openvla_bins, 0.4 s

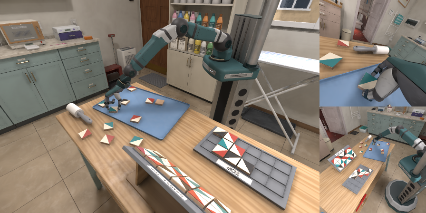R -273 8 911, 2 94 33, -100 3 -3, 28, tips 15 17 124, 15 77 125, 6 44 72. Base. Camera 554, -1 -82 -58

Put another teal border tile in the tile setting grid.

148 109 104 128 127 123 30 128 139 125 129 118 124 128 128 124 128 128 128
